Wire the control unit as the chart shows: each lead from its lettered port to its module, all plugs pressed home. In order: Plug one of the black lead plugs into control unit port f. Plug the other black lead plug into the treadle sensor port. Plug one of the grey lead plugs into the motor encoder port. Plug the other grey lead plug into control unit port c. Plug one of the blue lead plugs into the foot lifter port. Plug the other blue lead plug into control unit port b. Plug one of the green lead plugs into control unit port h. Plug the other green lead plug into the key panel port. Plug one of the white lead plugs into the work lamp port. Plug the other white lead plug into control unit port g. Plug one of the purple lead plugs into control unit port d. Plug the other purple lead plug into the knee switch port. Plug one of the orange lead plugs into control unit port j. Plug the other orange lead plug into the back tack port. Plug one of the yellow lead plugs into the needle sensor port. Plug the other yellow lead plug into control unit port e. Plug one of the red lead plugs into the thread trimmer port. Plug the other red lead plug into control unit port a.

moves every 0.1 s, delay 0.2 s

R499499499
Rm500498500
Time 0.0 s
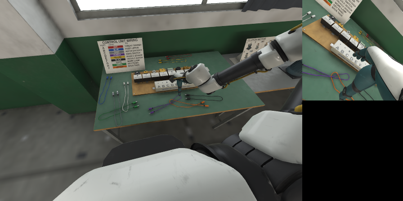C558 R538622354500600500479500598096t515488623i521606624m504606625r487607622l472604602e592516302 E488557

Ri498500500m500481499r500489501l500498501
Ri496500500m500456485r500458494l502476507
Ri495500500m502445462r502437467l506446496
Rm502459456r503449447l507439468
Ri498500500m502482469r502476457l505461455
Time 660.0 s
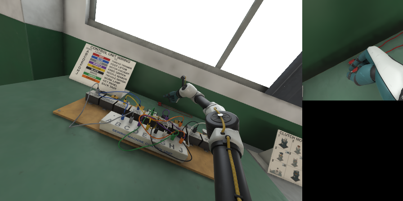C524 R554567433431561537565530570000t515537624i516556626m507544574r490541566l478539560e578536316 E448510

R510513500508492486500
R508515500507493488500
R506517499506494490500
R505518498504496493500
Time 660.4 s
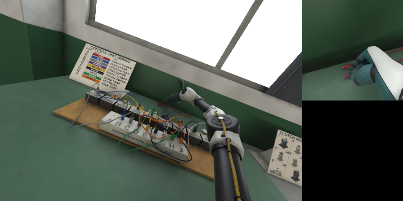C524 R559574434440571537559507581000t515537624i516556626m507544574r490541566l478539560e580539316 E448510

R503516497503498496500
R501510496
hold
hold
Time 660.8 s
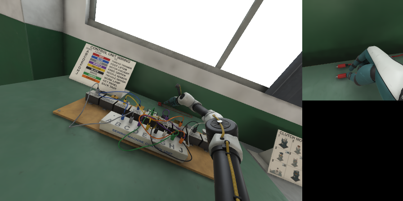C524 R560581435444574537556500583000t515537624i516556626m507544574r490541566l478539560e582542316 E448510

hold
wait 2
R499496495
hold
hold
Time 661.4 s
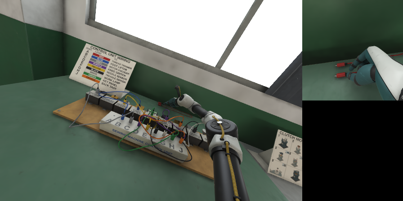C524 R560581435444574538556500583000t515537624i516556626m507544574r490541566l478539560e582542316 E448510

hold
Rt500496500i499504500
Rt500489500i499511500
hold
hold
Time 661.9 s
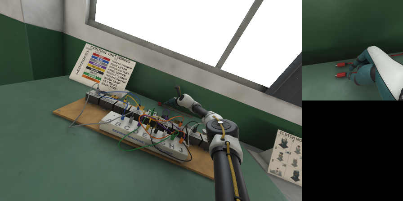C524 R560581435444574538556500583003t515534625i516560626m507544574r490541566l478539560e582542316 E448510

hold
hold
hold
hold
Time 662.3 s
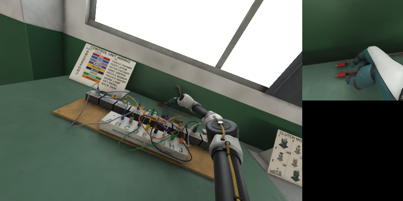C524 R560581435444574538556500583014t515527624i515567626m507544574r490541566l478539560e582542316 E448510

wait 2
R499497496
R496499497
R492501500500501499500
R488504503
R486505504500501500500
R487507503500501500500
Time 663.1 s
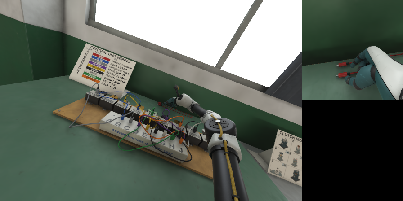C524 R557582436445574538556500583014t515527624i515567626m507544574r490541566l478539560e579542317 E448510

R489507502500502500500
R493507500
R497508498
R499507497
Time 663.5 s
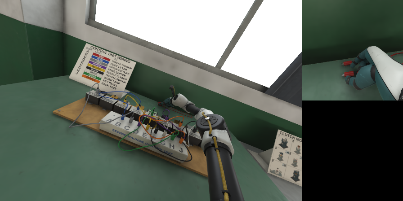C524 R553586439446575538558500582014t515527624i515567626m507544574r490541566l478539560e574542319 E448510

R500504497
R500500496
hold
hold
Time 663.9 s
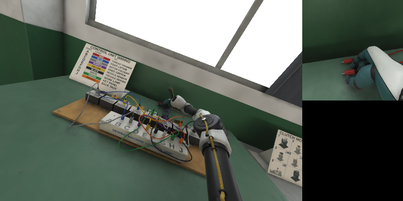C524 R553589439445574539558500582014t515527624i515567626m507544574r490541566l478539560e573543320 E448510

hold
R499499496t499506500i500494500
R499500496
Ri500493500
Rt499505500i500493500
Rt499505500i501492500
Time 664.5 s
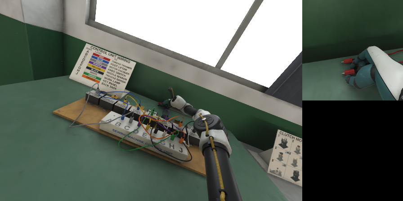C524 R553589439445574539558500582007t516531625i515562626m507544574r490541566l478539560e573543320 E448510

Rt499501499
Rt500506498i502491497m500500499r500500499l501500499
Rt500513495i502486494m500500497r500500497l501500497
Rt501518494i503482492
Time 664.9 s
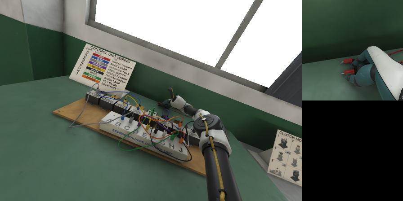C524 R553589439445574539558500581004t516532625i516559627m507544574r490541566l478539560e573543320 E448510

Ri502484494m500500497r500500497l501500497
Rm500500497r500500497l501500497
Rm500500497
Rt500518494m500500497r500500497l500500498
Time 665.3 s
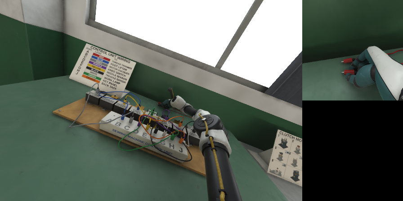C524 R553589439445574539558500582002t517533624i516557626m507544571r490540562l479539556e573543320 E448510

Rt500517494m500500497l500500498
R499498496m500500497r500501497
R499497496
R500496496t500518494m500500497r500501498l500501499
R498492495
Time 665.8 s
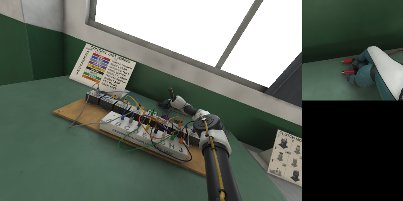C524 R553589439446574539558500582002t516533624i516557626m507544566r490541558l479539553e573543320 E448510

R495487494500498500500t500512496i502489496m500501498r499501498l500501499
R489478491501496499500t499508498i501493498m500501498l500501499
R484469489501494496500m500501499r499502499
R480463487502492493500r500501500l500501500
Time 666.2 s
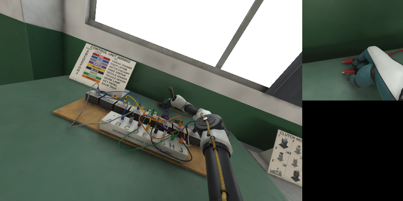C524 R551586438445575537556500583003t516534624i516558626m507545563r490542556l479540552e574541319 E448510

R477462485503489489500m500500501
R476465484504488486500
R476468485505488485500
R477473486505488485500
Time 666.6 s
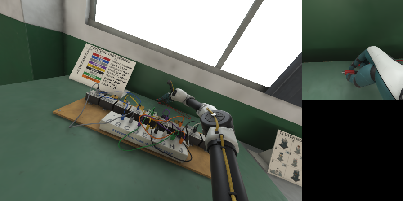C524 R544574434450580534545491589003t515533624i516558626m507545563r490543556l478541552e574533317 E448510

R478476487505488485500
R479478487505488485500
R479478486505488485500
R479479486506488486500
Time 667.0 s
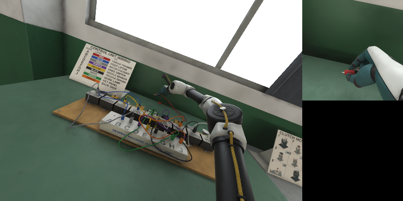C524 R535564430462587532527477594003t515533624i516558626m507545564r490543556l478541552e573526315 E448510

R479480486506488486500t501508497
R479482485506489485500
R479482485506489485500
R478482484506489485500
